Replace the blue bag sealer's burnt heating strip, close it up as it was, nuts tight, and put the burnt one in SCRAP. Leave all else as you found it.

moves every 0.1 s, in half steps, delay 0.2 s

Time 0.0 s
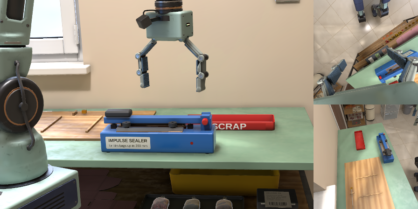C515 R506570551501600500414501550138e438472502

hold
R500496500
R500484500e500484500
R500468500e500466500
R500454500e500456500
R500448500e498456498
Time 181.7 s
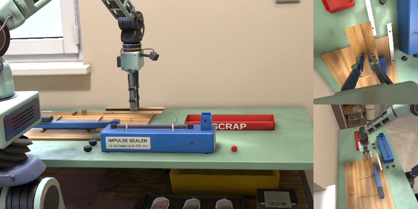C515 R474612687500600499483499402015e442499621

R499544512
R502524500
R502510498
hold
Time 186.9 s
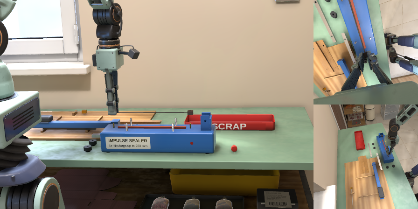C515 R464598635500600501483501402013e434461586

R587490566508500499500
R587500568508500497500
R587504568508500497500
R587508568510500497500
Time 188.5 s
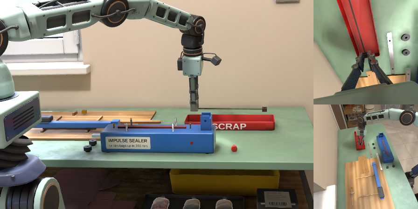C515 R527613683503598519483520403013e464525609

hold
hold
R498504498
R498510496
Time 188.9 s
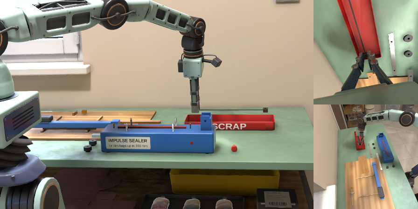C515 R527614683504598520483520403013e464525609

R500524496
R500540498
R500548500
R500544500
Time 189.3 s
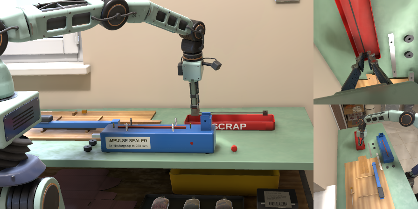C515 R527619683503598519483520403013e464527609

R500528500
R500510502
hold
R500502500
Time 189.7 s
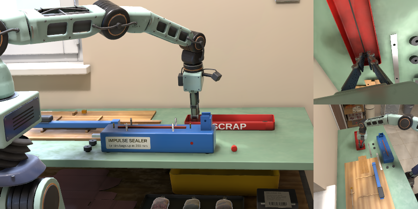C515 R527625683504598520483520403013e464532610

hold
hold
R498500500498500502511
hold
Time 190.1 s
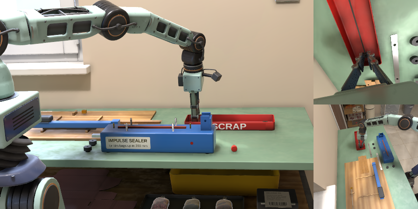C515 R527625683504598520483520403013e464533610

R500500500500500500500
hold
R500498500
R500484500
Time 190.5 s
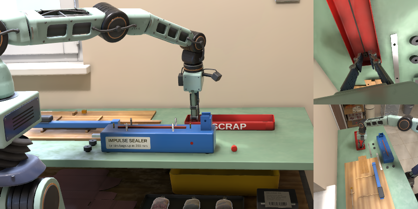C515 R527625683503598519483519403024e464534610

R500466500
R500456500
R494458503500504502500
R466458517499532506500
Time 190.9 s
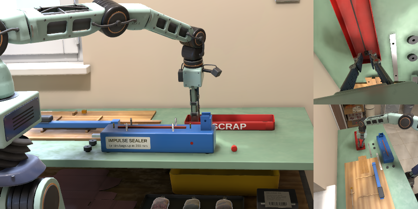C515 R527619683503598519483520403024e464529610

R435458530499560512504
R414466543499574514500
R408478543498578516500
R406488545498578516500
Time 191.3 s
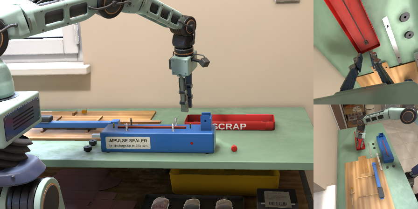C515 R515611689503598519448518417028e459514612

R406490545499578514500
R406494545499578514500
R406496545497578514500
R406498545497578514500
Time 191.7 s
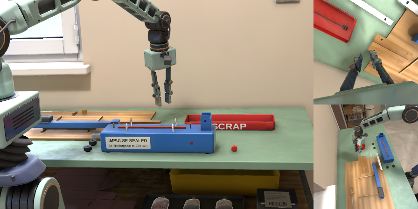C515 R495608698503599517409510460028e447505620

R404498546499580514500
R406498545499580512500
R408500545499578512500
R406504545499578512500
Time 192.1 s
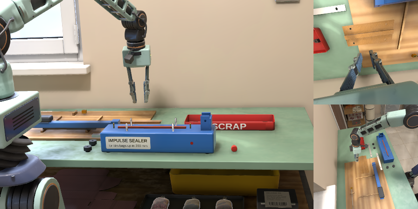C515 R475608708503599515401500517028e434503628

R406506547499578512500
R408506547497578512500
R406508545497580512500
R408510543499578510500
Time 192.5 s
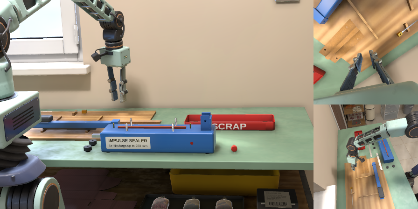C515 R454609719502599513428493569028e420506635

R408512545499578510500
R410516545499578510500
R412524543499576508500
R431528533499564506500
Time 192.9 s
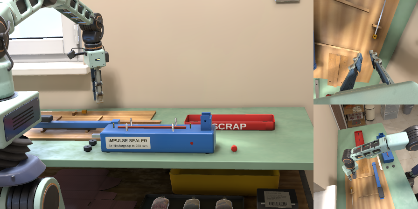C515 R434611728502599511478490597028e408516640

R452530523499550506500
R479520512500528504500
hold
hold
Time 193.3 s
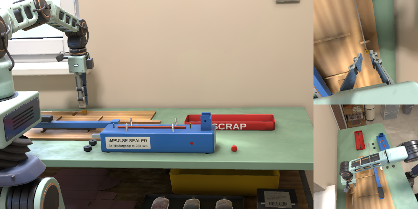C515 R423617734502600510515490598028e403528643

hold
hold
hold
R503504506502502500500
R505510510504502500500
